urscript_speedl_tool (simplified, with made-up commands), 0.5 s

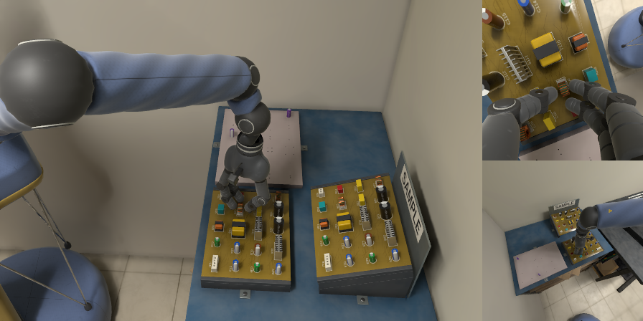R 7 881 821, -8 100 0, -86 -6 50, 14, tips 0 -19 177, 15 19 179, -15 15 177. Base. Camera 928, 0 67 74, 100 0 0

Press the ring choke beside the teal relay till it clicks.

speedl(in_tool([0.004, 0.007, -0.047, -0.02, -0.03, 0.00]), a=5)
rq_move(232)
set_thumb([0.000, 0.001, -0.002])
set_index([0.000, -0.002, 0.000])
set_middle([0.000, 0.002, 0.002])
set_base([0.000, 0.000, 0.000])
